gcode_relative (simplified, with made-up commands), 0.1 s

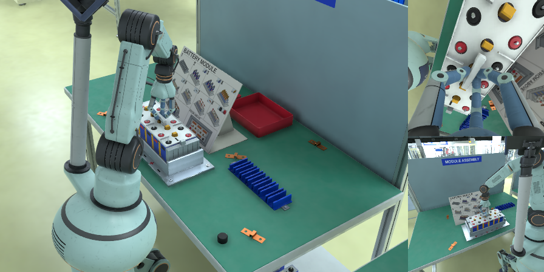R 249 262 149, -9 3 -100, 100 -4 -9, 8, tips 0 -20 147, 8 4 144, -6 5 144. Base. Camera -502 -1191 1153, 45 70 -56, 84 -54 0

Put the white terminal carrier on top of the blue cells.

G91 G1 X0.0 Y0.0 Z0.0 A0.0 B0.0 C0.0 S0.0
M100 (thumb) 1.0 -5.0 2.0
M100 (index) -0.7 2.9 0.4
M100 (middle) 0.2 6.9 1.5
